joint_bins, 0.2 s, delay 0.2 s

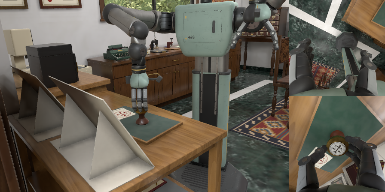R joints 103 27 -113 93 -72 10 132, 558 -149 93, 1 0 -100, 92 39 1, 54, tips 0 -34 144, 23 29 146, 0 38 147, -23 30 146. L joints -17 137 40 126 -71 43 -113, 403 270 331, 0 0 -100, 0 -100 0, 126, tips 0 76 145, 23 -74 147, 0 -74 147, -23 -74 147. Torso joints 725. Base. Camera 1417 333 447, -84 -45 -30, -46 89 -6

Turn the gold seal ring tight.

129 128 129 129 127 128 128 111 128 116 130 128 134 129 128 138 129 128 134 129 128 128 128 128 128 128 128 255 128 128 128 128 128 128 128 128 128 128 128 128 128 128 128 128
